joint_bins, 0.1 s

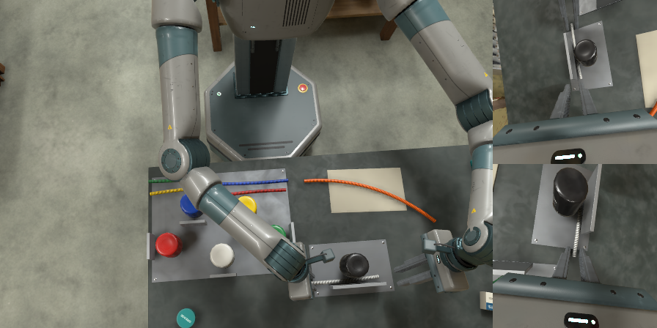R joints 67 7 -60 61 -119 78 -47, 789 42 20, 22 33 -92, 97 -1 23, 22. L joints 72 35 -56 69 -101 85 -66, 789 260 102, 21 -33 -92, -97 2 -22, 22. Torso joints 653. Base. Camera 760 -125 1089, -29 2 -96, 7 100 0

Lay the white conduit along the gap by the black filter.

130 129 128 130 129 131 129 50 129 128 128 128 129 129 128 52 128 128 128 128
